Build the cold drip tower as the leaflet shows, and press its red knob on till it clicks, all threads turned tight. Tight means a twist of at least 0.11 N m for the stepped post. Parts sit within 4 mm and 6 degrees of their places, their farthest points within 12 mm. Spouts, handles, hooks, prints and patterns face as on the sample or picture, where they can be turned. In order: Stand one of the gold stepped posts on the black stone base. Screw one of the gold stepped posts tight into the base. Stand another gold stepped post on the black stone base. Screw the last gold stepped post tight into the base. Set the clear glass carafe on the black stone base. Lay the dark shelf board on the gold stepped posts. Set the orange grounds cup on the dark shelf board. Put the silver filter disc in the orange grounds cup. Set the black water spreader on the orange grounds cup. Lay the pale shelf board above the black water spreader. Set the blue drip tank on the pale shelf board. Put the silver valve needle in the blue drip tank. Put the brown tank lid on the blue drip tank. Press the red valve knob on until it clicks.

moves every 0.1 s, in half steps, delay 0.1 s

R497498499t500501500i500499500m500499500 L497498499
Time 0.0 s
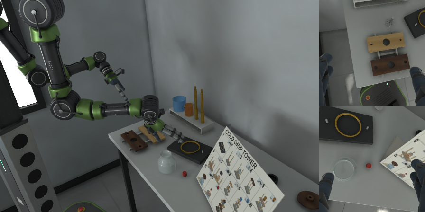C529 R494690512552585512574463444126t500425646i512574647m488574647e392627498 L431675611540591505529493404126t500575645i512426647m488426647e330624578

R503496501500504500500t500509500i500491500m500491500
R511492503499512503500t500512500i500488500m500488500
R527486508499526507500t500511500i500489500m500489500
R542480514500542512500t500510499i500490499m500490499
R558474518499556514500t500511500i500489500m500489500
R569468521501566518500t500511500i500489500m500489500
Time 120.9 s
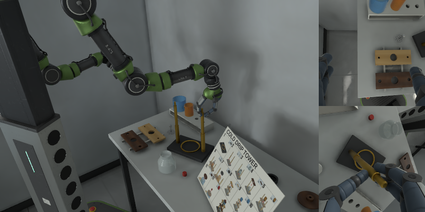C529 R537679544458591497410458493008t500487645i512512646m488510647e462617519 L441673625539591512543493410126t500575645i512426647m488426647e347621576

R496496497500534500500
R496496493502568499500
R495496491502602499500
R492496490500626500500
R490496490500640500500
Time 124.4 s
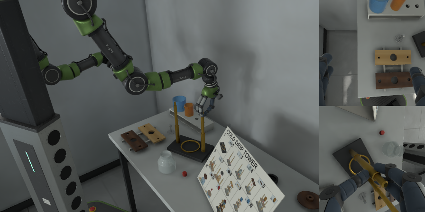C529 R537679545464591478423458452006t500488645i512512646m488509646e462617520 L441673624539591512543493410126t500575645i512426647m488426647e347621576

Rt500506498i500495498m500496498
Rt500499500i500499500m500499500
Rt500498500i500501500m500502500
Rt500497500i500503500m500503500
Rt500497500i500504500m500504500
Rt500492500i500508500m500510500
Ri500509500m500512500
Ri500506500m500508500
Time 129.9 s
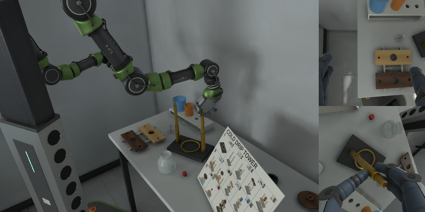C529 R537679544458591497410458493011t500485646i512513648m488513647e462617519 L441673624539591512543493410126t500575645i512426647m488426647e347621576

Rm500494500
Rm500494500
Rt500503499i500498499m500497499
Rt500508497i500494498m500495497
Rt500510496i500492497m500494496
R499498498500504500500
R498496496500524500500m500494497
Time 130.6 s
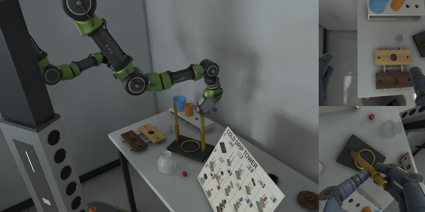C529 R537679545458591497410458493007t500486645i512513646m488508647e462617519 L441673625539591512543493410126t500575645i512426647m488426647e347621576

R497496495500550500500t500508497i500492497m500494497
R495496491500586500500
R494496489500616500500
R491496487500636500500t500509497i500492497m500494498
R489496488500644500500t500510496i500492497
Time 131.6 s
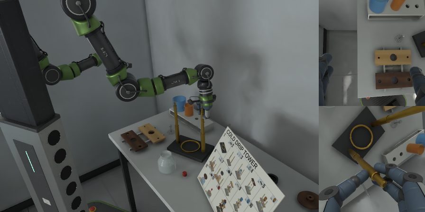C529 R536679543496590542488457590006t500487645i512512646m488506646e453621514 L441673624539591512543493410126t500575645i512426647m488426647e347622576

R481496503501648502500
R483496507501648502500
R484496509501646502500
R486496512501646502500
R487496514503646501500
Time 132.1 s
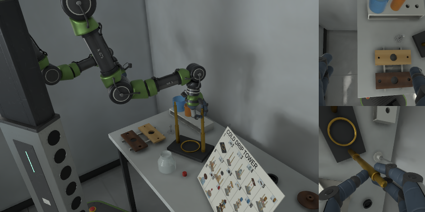C529 R535679543535590525571457556006t500487645i512512646m488506646e446623513 L441673624539591512543493410126t500575645i512426647m488426647e347621576

R490496515503646501500
R493496516504646500500
R497496515504646500500
R500496516504648500500
R503496514503648501500
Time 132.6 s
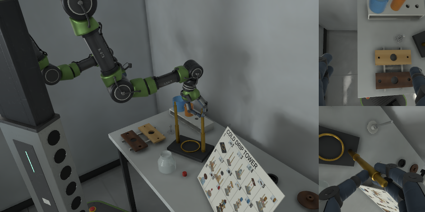C529 R535679544542590488587457477005t500487645i512513646m488506646e446622515 L441673624539591512543493410126t500575645i512426647m488426647e347621576

R505496513503648501500i500489496
R507496512502646499500
R509496509502646499500
R510496506501648497500
R510496501501648497500
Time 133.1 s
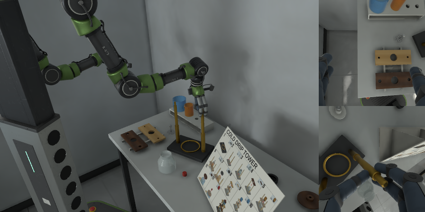C529 R535679545506590458515457411005t500488644i512513646m488507646e454620519 L441673625539591512543493410126t500575645i512426647m488426647e347621576

R511496499501648497500
R509496495501642497500
R507496496501624497500
R504496495501598497500
R501496497501562497500
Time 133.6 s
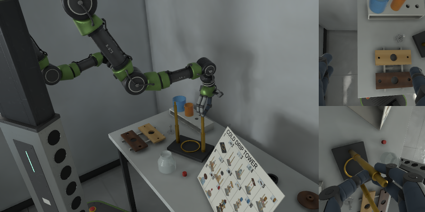C529 R537679545469590471434457438005t500488644i512513646m488506646e461617521 L441673625539591512543493410126t500575645i512426647m488426647e347621576

hold
hold
R497496499
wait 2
Rt500505498i500494498m500497499
Rt500500501i500499500m500499500
Rt500498500i500502500m500501500
Rt500497500i500503500m500503500
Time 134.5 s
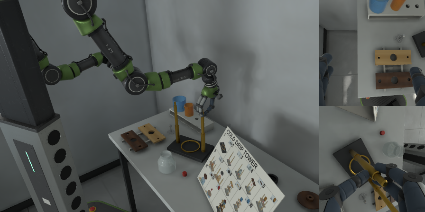C529 R537679545465591477423458452006t500488644i512513647m488507646e461617520 L441673625539591512543493410126t500575645i512426647m488426647e347621576

Rt500496499i500504499m500504499
Rt500491500i500508500m500513500
Ri500509500m500516500
Rt500494501i500506500m500516500
Ri500502500m500507500
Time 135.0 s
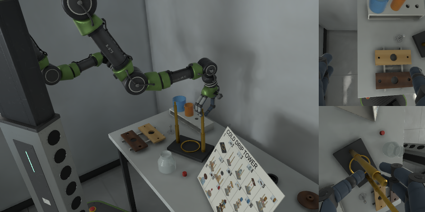C529 R537679545465591477423458452023t500479645i512521647m488517646e461617520 L441673625539591512543493410126t500575645i512426647m488426647e347621576

Rm500501501
R496498500499492498500i500499500
R496500500499476494500m500498500
R492500502498452485500
R489500504496426472500
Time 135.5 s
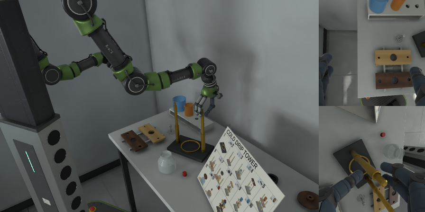C529 R537679545468591475426459447029t500477645i512523647m488523647e461617520 L441673625539591512543493410126t500575645i512426647m488426647e347621576

R486500503498408460500
R482500501502398453500
R483498498508396452500
R484498495513396454500
R487500493519398455500
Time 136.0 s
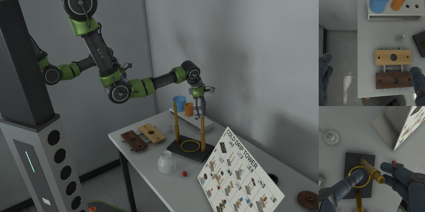C529 R535680546514594469465476409029t500477645i512523647m488523646e444623515 L441673625539591512543493410126t500575645i512426647m488426647e347621576

R490502490524400457500
R491504489531402460500
R493502488535404465500
R497500490535412472500
R499498494524428482500
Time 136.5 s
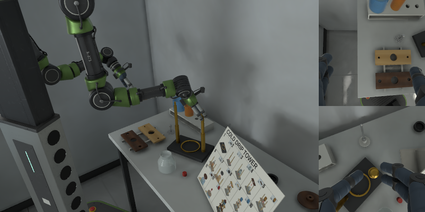C529 R534681544548587510529495404029t500477645i512523647m488523646e428625508 L441673624539591512543493410126t500575645i512426647m488426647e347621576

R501496497513448491500
hold
hold
hold
hold
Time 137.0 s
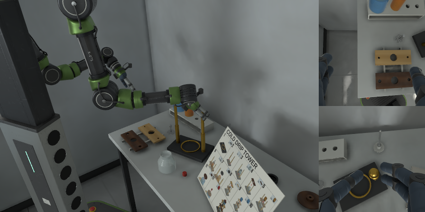C529 R535681544547583531554500416029t500477645i512523647m488523646e432625508 L441673625539591512543493410126t500575645i512426647m488426647e347621576

hold
R498498496
Rt500504500i500496500m500496500
Rt500505500i500495500
Ri500495500m500496500
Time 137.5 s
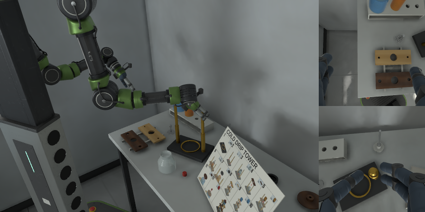C529 R535681544547583531554500416026t500478645i512521647m488521646e432625508 L441673624539591512543493410126t500575645i512426647m488426647e347621576

Rt500505500i500495500m500496500
Rt500505500i500495500m500496500
Rt500505500i500495500m500496500
Rt500505500i500495500m500496500
Rt500505500i500495500m500496500
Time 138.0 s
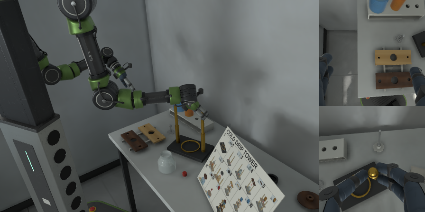C529 R535681544547583531554500416013t500486645i512515647m488516646e432625508 L441673625539591512543493410126t500575645i512426647m488426647e347621576

Rt500505500i500500499m500496500
Rt500501499i500498499m500499500
Rt500510495i500490496m500493497
Rt500519489i500482492m500485493
Rt500520489i500482492m500484493
R497498499500508500500t500517491i500484493m500487494
R497498499500518500500m500487495
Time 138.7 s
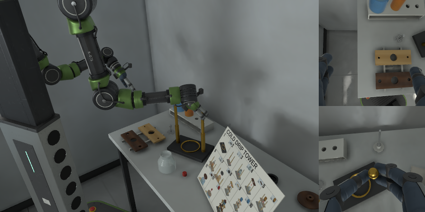C529 R535681544547583530554500416006t500489644i512512646m488513646e432625508 L441673625539591512543493410126t500575645i512426647m488426647e347621576

R496498500500530500500i500485494
R496498500500540500500
R496498502500548500500t500519491i500483493m500485494
R496498502502552499500t500521489i500481491m500482492
R496498502502552499500t500523487i500479490m500480491
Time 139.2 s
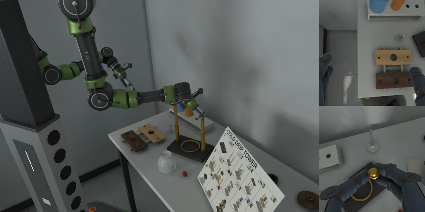C529 R535681544552583518533500406006t500490644i512512647m488513646e427625507 L441673625539591512543493410126t500575645i512426647m488426647e347621576

R496498502501552497500
R496498502502552499500
R496498502502554499500
R498500501502554499500
R498500501500554500500
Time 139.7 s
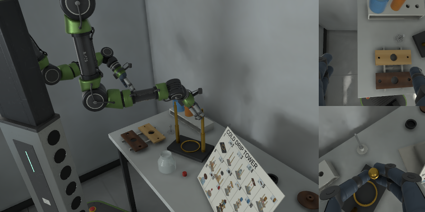C529 R535681545556583498497500400005t500490644i512511647m488513646e421625506 L441673625539591512543493410126t500575645i512426647m488426647e347621576

R498500501500554500500
R498500501502552499500
R498500501501544497500t500521489m500479490
R497500499501536497500
hold
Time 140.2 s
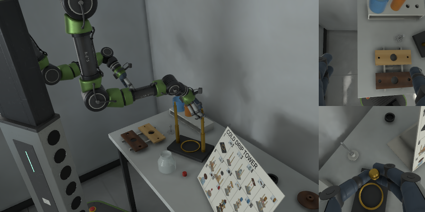C529 R536681545552583481466499406005t500491643i512510647m488514646e421625505 L441673625539591512543493410126t500575645i512426647m488426647e347621576

R495500498502514499500
hold
hold
Rm500477489
hold
Rt500511495i500490495m500488495
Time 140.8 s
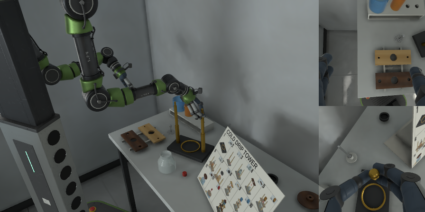C529 R536681545551583476457500410005t500491643i512510647m488514646e422625506 L441673624539591512543493410126t500575645i512426647m488426647e347621576

Rt500499500i500499500m500499500
Rt500498500i500502500m500501500
Rt500497500i500503500m500502500
Rt500497500i500503499m500504500
Rt500492501i500510499m500508500
Rt500487501i500512499
Rt500490501i500511499
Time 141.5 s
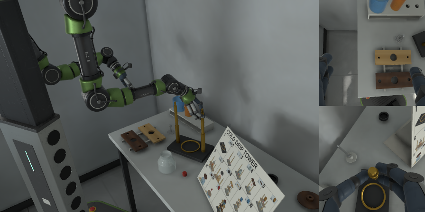C529 R535681545551583476457500410013t500486644i512515647m488517646e422625506 L441673624539591512543493410126t500575645i512426647m488426647e347621576

Rt500494501i500505500
Ri500501500
R493492499i500499500
R484484504
R467472511i500499500
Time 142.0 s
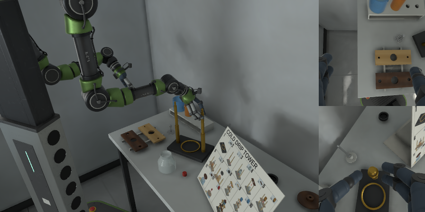C529 R535681545551583476457500410032t500475645i512525646m488524647e422625506 L441673625539591512543493410126t500575645i512426647m488426647e347621576

R452460520
R436466512499492503500t500491500i500508500m500509500
R428490494500482509500t500483500i500517500m500518500
R425522473500470516500t500480500i500520500m500520500
R429544459500464521500
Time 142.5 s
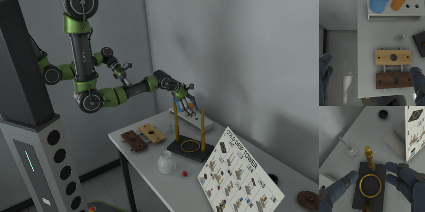C529 R524676547550584478462499408052t500465646i512534647m488534647e415624502 L441673625539591512543493410126t500575645i512426647m488426647e347621576

R433556453500460521500
R435562449500460521500
R435564449502460520500
R435564449503460521500
R435562449501458522500
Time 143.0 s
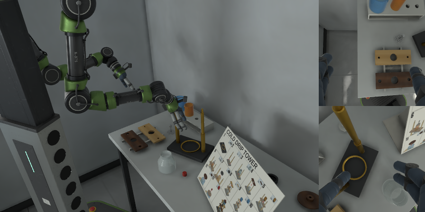C529 R511688538541591491489495401074t500454645i512545646m488544647e405623501 L441673625539591512543493410126t500575645i512426647m488426647e347621576

R435564449500458521500
R437564448500458521500
R437564448500460521500
R438562450500460521500
R439560451500462521500
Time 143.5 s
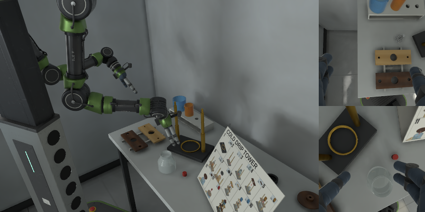C529 R497702528528596502518496402074t500454645i512545646m488544647e402622506 L441673625539591512543493410126t500575645i512426647m488426647e347621576

R447552458501466518500
R458540466500474516500
R473526476500482512500
R483514486
hold
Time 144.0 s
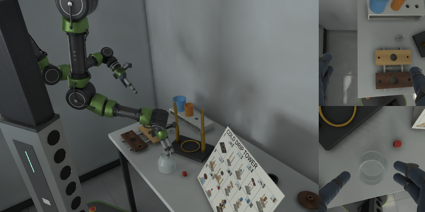C529 R488711521517598507538500408074t500454645i512545646m488544647e406623509 L441673625539591512543493410126t500575645i512426647m488426647e347621576

hold
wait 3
R500500500
R502500499
hold
hold
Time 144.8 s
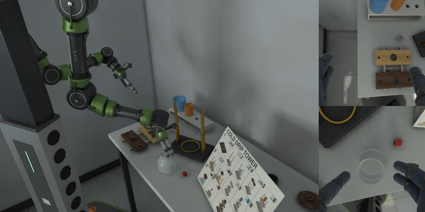C529 R488712520516599507539500408074t500454645i512545646m488544647e407623509 L441673625539591512543493410126t500575645i512426647m488426647e347621576

R499500498
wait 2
R492510502
R488522502t500504500i500496500m500497500
R486534503t500506500i500495500m500496500
R489540501t500503500i500497500m500497500
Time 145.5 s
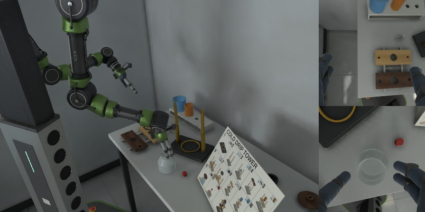C529 R487714521516599507539500408071t500456645i512543646m488544647e407623509 L441673625539591512543493410126t500575645i512426647m488426647e347621576

R496538500t500508500i500494500m500494500
R497532499t500499500i500500501m500499500
R497520499t500499500
Ri500502500
hold
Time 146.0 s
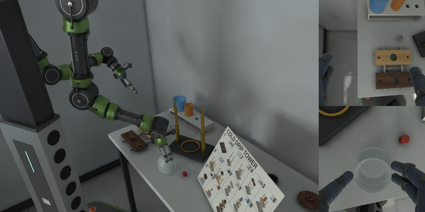C529 R486721521516599507539500408065t500459645i512541647m488540647e409624509 L441673625539591512543493410126t500575645i512426647m488426647e347621576

Rt500504500i500496499m500496500
Rt500505500i500495500m500495500
Rt500505500i500495500
Rt500505500i500495500m500495500
Rt500505500i500495500m500495500
Rt500505500i500495500m500495500
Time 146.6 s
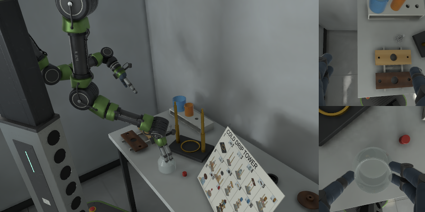C529 R486721521516599507539500408056t500463645i512536647m488536647e409624509 L441673625539591512543493410126t500575645i512426647m488426647e347621576

Rt500505500i500501500m500495500
Rt500504499i500497499m500497499
Rt500513497i500491498m500491498
R499500498t500520494i500483496m500485496
Rt500522493i500482496m500483496
Ri500482496m500482496
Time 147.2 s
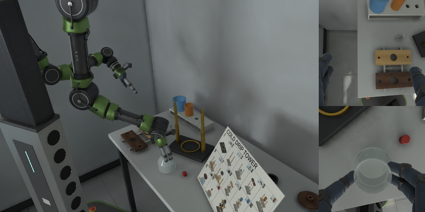C529 R486721521516599507539500408048t500468645i512533646m488532646e409624509 L441673625539591512543493410126t500575645i512426647m488426647e347621576

hold
hold
R499490498
R500476500
R501454502
R504434507
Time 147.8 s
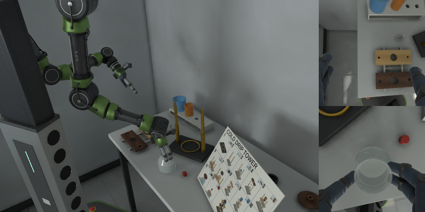C529 R486720521516599507539500408047t500469644i512533646m488532646e409624509 L441673625539591512543493410126t500575645i512426647m488426647e347621576

R516418521
R531410535
R542414543
R542424543
R533440534
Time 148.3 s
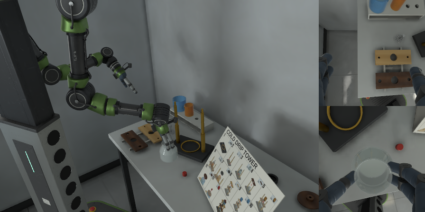C529 R491704526516599506539500408047t500469644i512533646m488532646e407623508 L441673625539591512543493410126t500575645i512426647m488426647e347621576

R523456526
R510474515
hold
hold
hold
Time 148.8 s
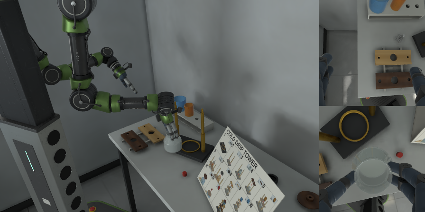C529 R496696531516599507539500408047t500469644i512533646m488532646e409624506 L441673625539591512543493410126t500575645i512426647m488426647e347621576

R499498498
hold
R499504498 L499504498
R499516498e500518500 L497516499e501518502
R497534499e500536500 L497534499e501536502
R497550499e500552500 L497552499e501552502
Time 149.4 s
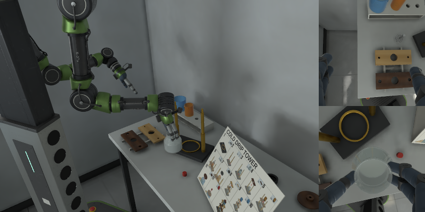C529 R496698531516599507539500408047t500469644i512533646m488532646e410624507 L441675625539591512543493410126t500575645i512426647m488426647e347622576

R497560499e500556500 L497560499e501556502
R497560499e502556499 L499560498e501556502
R499550498e500556500 L499552498e500556500
R499530498e500544500 L499534498e500544500
hold
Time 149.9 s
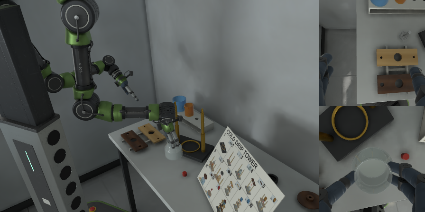C529 R496709531516599507539500408047t500469644i512533646m488532646e410635507 L441686625539591512543493410126t500575645i512426647m488426647e347633576

R497502499 L497502499
hold
hold
R509500511
R522498524
R543498545500498500500
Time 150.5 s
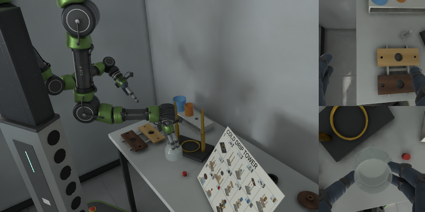C529 R496710531516599507539500408047t500469644i512533646m488532646e410638506 L441687625539591512543493410126t500575645i512426647m488426647e347636576

R560496563
R570496573498498501500
R571496575
R560496563
R544496547
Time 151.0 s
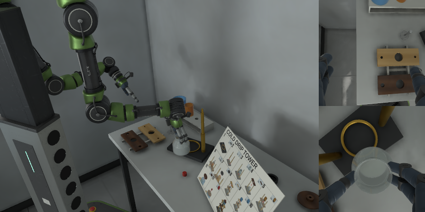C529 R506710541515599506540499408047t500469644i512533646m488532646e423639507 L441687625539591512543493410126t500575645i512426647m488426647e347636576

R523496526
hold
hold
hold
hold
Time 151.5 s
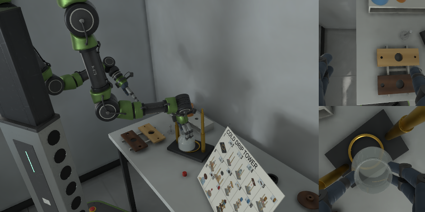C529 R514710549515599506540499408047t500469644i512533646m488532646e430639508 L441687625539591512543493410126t500575645i512426647m488426647e347636576

hold
R506500511t500519495i500481496m500481495
R514502522498500501500
R524502535496500502500
R528504539495500503500
R523508533
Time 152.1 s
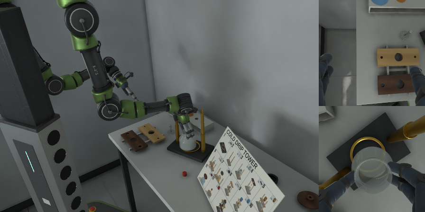C529 R515711551515599505540499408047t500469644i512533646m488532646e433639510 L441687625539591512543493410126t500575645i512426647m488426647e347636576

R513512520
R504512507
R501512502
R497510499
R497510499
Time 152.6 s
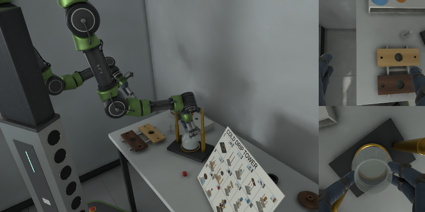C529 R519713556513599503540498408047t500469644i512533646m488532646e439638512 L441687625539591512543493410126t500575645i512426647m488426647e347636576

R497510499
R498508501
hold
R497502499
hold
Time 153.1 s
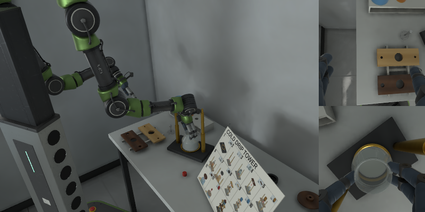C529 R519716556514599503540498408047t500469644i512533646m488532646e439638512 L441687625539591512543493410126t500575645i512426647m488426647e347636576

hold
Rt500515497i500486498m500486497 L484498504503496496500
Rt500505499i500495499m500495499 L466496509505490493500
Rt500499500i500501500m500501500 L440492519509480488500
Rt500498500i500502500m500502500 L416488526513472486500
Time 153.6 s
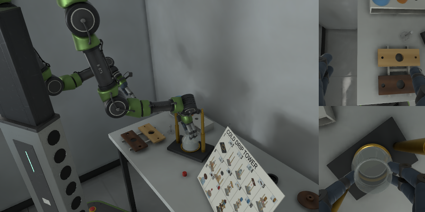C529 R519716556514599503540498408048t500468645i512533646m488532646e439638512 L439687625540591513545493411126t500575645i512426647m488426647e345636575

Rt500497500i500503500m500503500 L398486534515464485500
Rt500496500i500504500m500504500 L386484538516460484500
Rt500493500i500505500m500506500 L380484543516458487500
R497496499t500495500i500503500m500504500 L376482543515456490500
R499484498 L375482546511456496500
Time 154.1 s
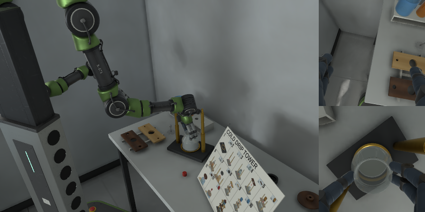C529 R519716556514599503540498408057t500463645i512538646m488537646e439638512 L420685633544584532564495423126t500575645i512426647m488426647e330639561

R500468500t500499500 L375482546509456500500
R500444500t500499501 L383482544506458503500
R502428508 L393484538503462505500
R507422530 L416488530502470504500
R513426557t500496500i500504500m500505500 L439492522500478504500
